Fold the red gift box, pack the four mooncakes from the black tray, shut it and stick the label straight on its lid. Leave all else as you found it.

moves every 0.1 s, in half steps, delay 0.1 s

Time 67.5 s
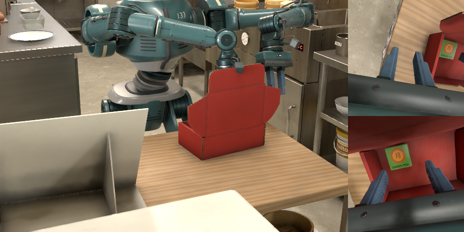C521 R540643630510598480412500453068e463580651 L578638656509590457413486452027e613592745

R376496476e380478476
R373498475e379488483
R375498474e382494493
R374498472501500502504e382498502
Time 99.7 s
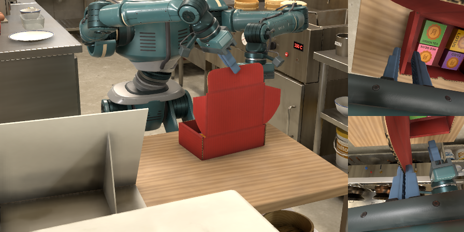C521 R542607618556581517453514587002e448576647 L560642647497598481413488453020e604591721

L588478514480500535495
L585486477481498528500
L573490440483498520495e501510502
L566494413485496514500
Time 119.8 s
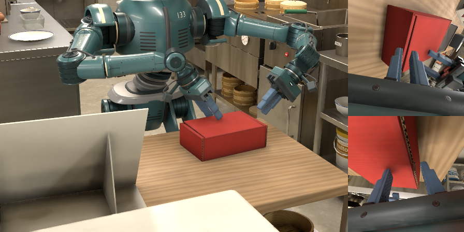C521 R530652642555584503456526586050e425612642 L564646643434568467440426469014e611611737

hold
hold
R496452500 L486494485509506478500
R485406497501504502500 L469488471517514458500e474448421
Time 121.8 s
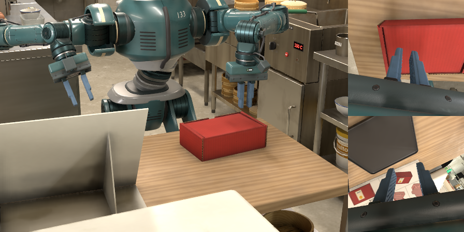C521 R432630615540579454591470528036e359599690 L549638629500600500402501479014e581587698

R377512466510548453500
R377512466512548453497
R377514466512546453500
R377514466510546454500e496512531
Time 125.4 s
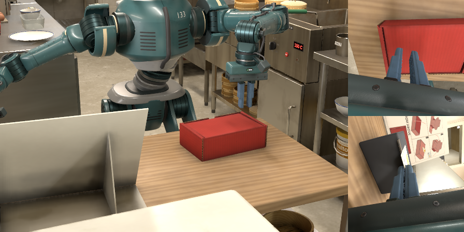C521 R372650592549505413502400495000e360632711 L549638629500600500402501479014e581587698

hold
Re505512502
Re511524504
R498500501e513528503
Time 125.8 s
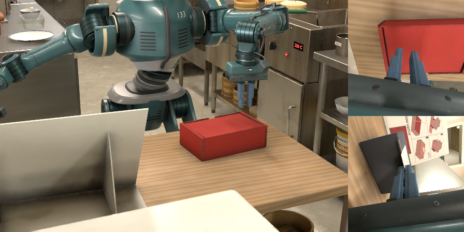C521 R372650592549505413502400495000e361633711 L549638629500600500402500479014e581587698

Re514528502
R497492504 L475504486
R494478510 L439510464500502500500
R491460522e491486527 L439510464e437502465
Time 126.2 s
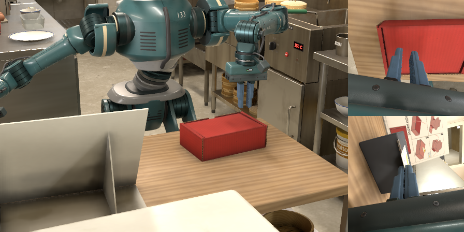C521 R371650592549505413502400495000e363638712 L547638628500600500402500479014e579587696

R492440538 L471504483
R529446544497500499500 L496500497
R583470541
R617490535495498498500
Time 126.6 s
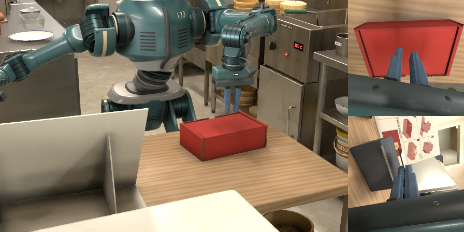C521 R370640598549505413502400495000e361634720 L539639623501600501402501480014e571588692

R625496535
R628496536495498498500
R628498536494498496500
R627498534495496496500
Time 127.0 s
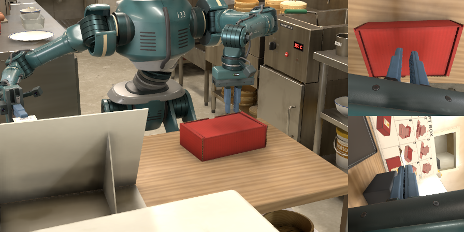C521 R400638607550501413501400499000e362635729 L539640623500600501402500480014e571588692

R627498534496496497500
R599502526498498501500
R552502514500500500500e488482481
R526498507e480464479
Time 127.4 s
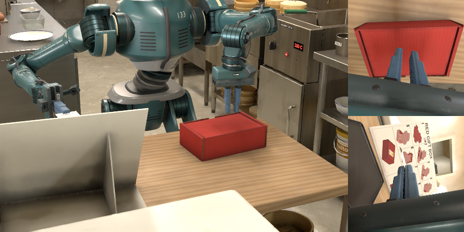C521 R426638614551498414499400502000e363637728 L539640623500600500402500480014e571588692

R524494508496498497500e473444469
R523496506e473436460
R523498506499498498500e481444458 L500500500
R523500506e487460466
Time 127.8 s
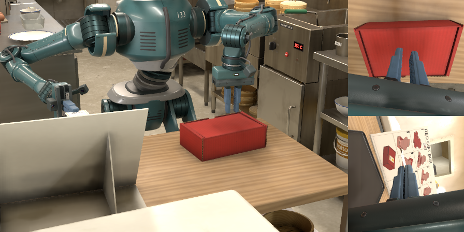C521 R431637615551497414499400503000e358626721 L539640623500600500402500480014e571588692

R521500505e493472472
R518500504e495476473
R518500504e496474471
R521502505e498472465
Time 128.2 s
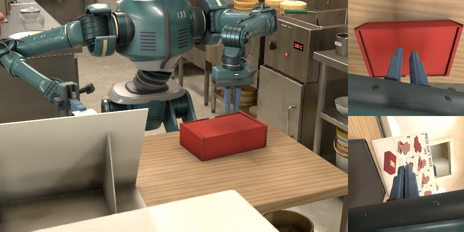C521 R436637616552496414498400503000e356619714 L539639623500600500402500480014e571588692

R521500505e501476466
R523500506499498498500e502476463
R553500511e511456416
R589502520e534436355
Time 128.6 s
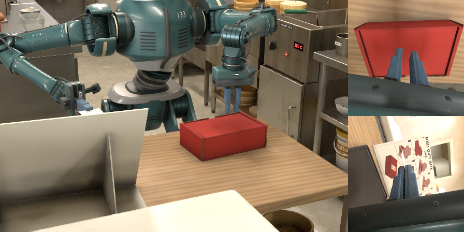C521 R440637618552496415498400504000e355613707 L539639623500600500402500480014e571588692

R613506523502500504500e568444324 Le500500500
R622508523505500504500e596478332 Le501500502
R630510526508500503500e614516354
R631510523508500503500e624542381
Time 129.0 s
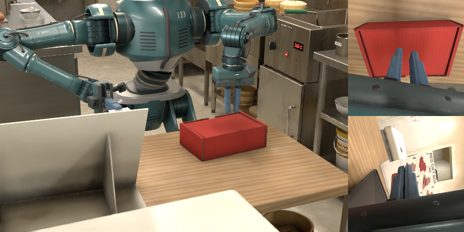C521 R464638622553498415499400503000e369603672 L539640623500600500402501480014e571588692

R631510523506500504500e639542398
R631508523506500504500e650532415
R632508525506500504500e653526435
R632510525506500504500e653524456
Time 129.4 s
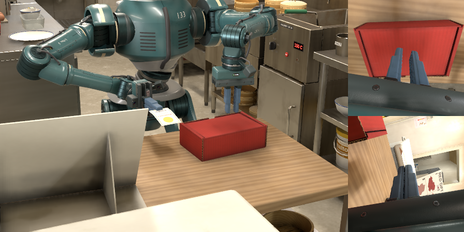C521 R493640627552503415502400497000e399611649 L539639623500600500402501480014e571588692

R631508523506498504500
R632508525508498503500
R599506519506500504500e602516502
R546502510e548502502
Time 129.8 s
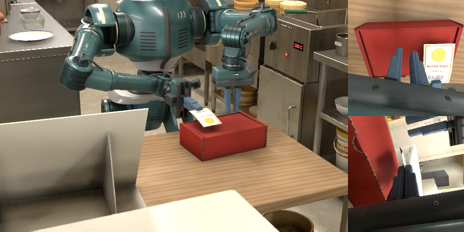C521 R522642632552509415504400492000e431617643 L539639623500600501402501480014e571588692

R510500502500498500500
hold
hold
hold
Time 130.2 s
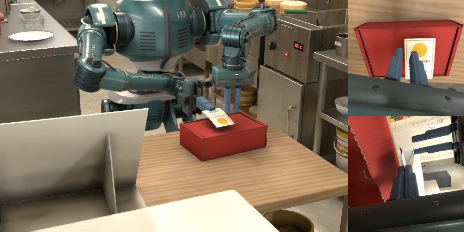C521 R528642633552510415505401491000e437618643 L539639623500600500402501480014e571588692

hold
L500498500
hold
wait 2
R498514501504500503500 L481518494
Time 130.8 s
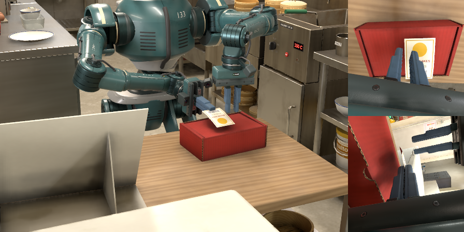C521 R528642633552510415505401491000e437617643 L539639623500600500402500480014e571587692

R497528504508500503500 L464536487
R496528502508500503500 L470544489
R498520501506500504500 L487542496
L497534499
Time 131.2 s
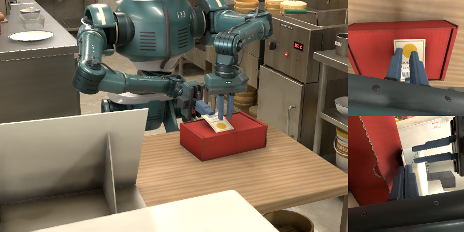C521 R527647634552515416506401487000e436619643 L533646621500600501402501480014e567591689

R500504500503500501500 L498526501
L500522500
L502520499
L502514499
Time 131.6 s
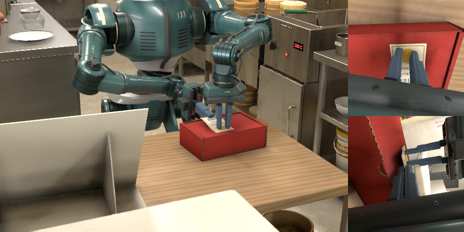C521 R527648634552517416508402484000e436620643 L533652621500600500402500480014e567594689

L502514499502500499500
hold
hold
R500498500500500500510
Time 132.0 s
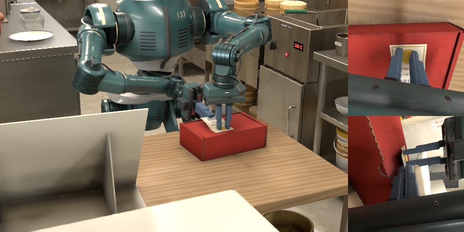C521 R527648634552517416508402484000e436620643 L533652621501600500402501480014e567594689

R500498500500500500508
hold
hold
R495498512
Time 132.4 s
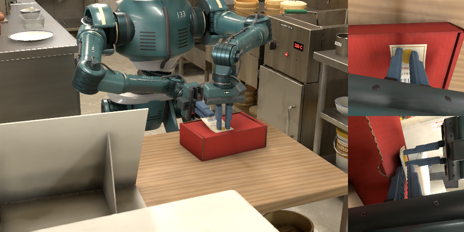C521 R527648634552517416508402485006e436620643 L533652621501600500402501480014e567594689

R481496532
R460492527498508501507e496502500
R436490497496524500500e488500499
R421488473494534501510e479502499
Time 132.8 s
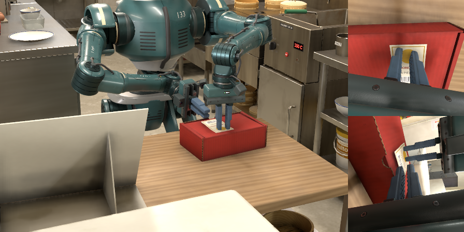C521 R523647639550517415508401485009e436620643 L533652621501600500402501480014e567595689

R416488467492536502500e475502499
R421488468493534504505
R430490473495532503500
R441490476494528501500e461560520
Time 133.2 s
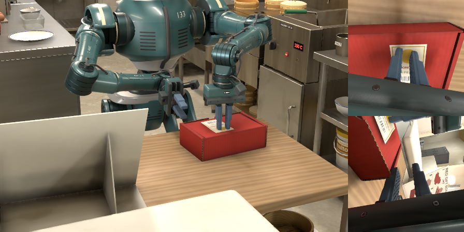C521 R505644633527512404506401489024e430620643 L533652621501600500402501480014e567595689

R460494482496518500500e458574528
R479500490e479536515
R498500496498502501500e497508504
hold
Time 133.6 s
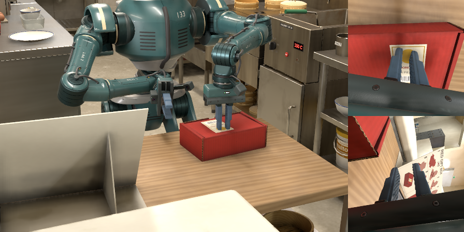C521 R496642630513510401504401491024e424630647 L533652621501600500402501480014e567594689

hold
L502502499
L500488500
R500500500 L492484520
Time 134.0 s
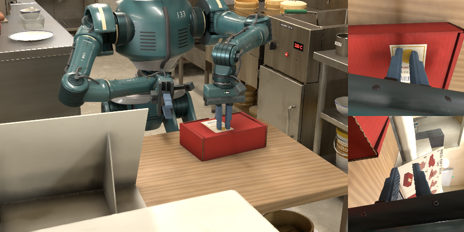C521 R496642630513509401505401491024e424631647 L533652621501600501402501480014e567594689

L476492546e534484519
L481512541e527492513
L491524518
L497512504
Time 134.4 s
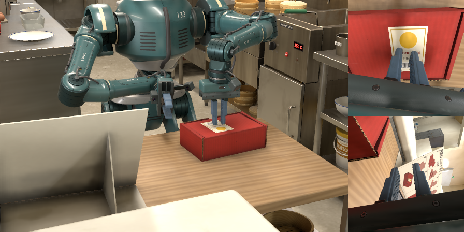C521 R496642630513509401505401491024e424631647 L530651628501600500402501480014e571592691

L500488500
L489484519
L477492543
L480510539
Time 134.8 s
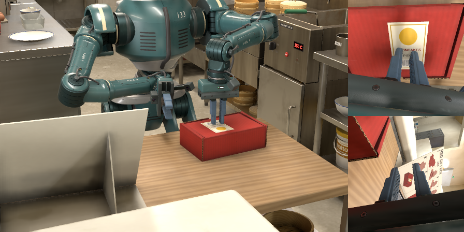C521 R496642630513510401505401491024e424631647 L529650630501600501402501480014e572592692

L491526518
L499526503
hold
hold
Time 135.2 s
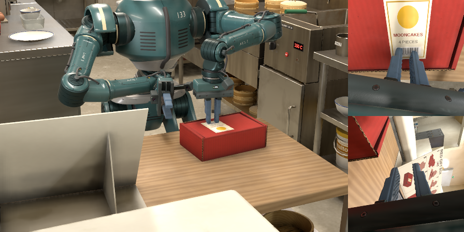C521 R496642630513509401505401491024e424631647 L526652635501600500402501480014e575593693

hold
L507466505501498502500
L520424512499496503509e522458520
L550418528489488505500e561454550
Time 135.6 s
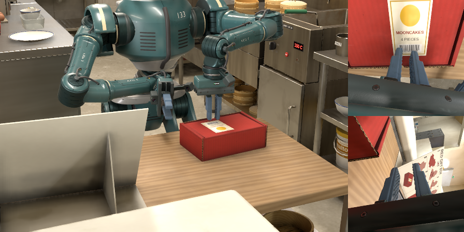C521 R496642629513510401505401491024e424631647 L527647636500600500402500479014e576591694

L579442545483480506515e593472576
L597456554479478508500e600484595
L598456556479478508509
L596456557479478508500
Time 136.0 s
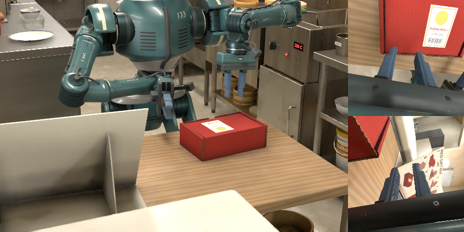C521 R496642630513510401505401491024e424631647 L545634645496599486406492466035e593584709

L592460552481478507500
L556476530488486504500
L518494509
hold
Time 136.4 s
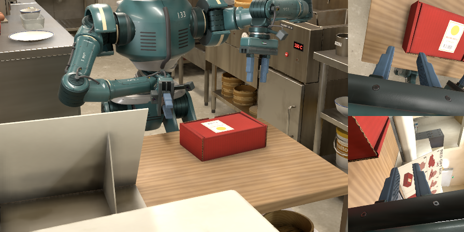C521 R496642630513509401505401491024e424631647 L561627654494596474412483456040e607585730

hold
hold
L500500500
hold
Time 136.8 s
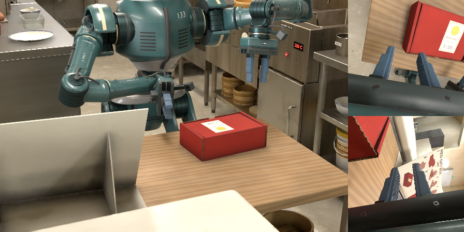C521 R496642630513510401505401491024e424631647 L561627654495596474412483456040e607585730

hold
hold
hold
hold
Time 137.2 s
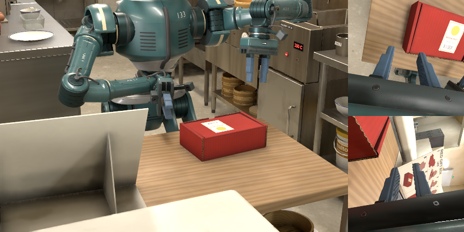C521 R496642630513510401505401491024e424631647 L561627654495596474412483456040e607585730

hold
hold
hold
hold
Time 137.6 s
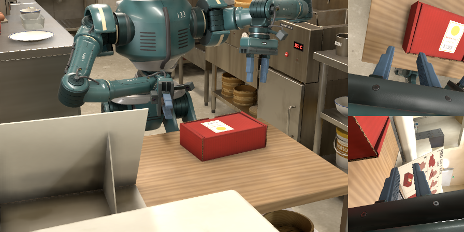C521 R496642630513510401505401491024e424631647 L561627654495596474412483456040e607585730

done
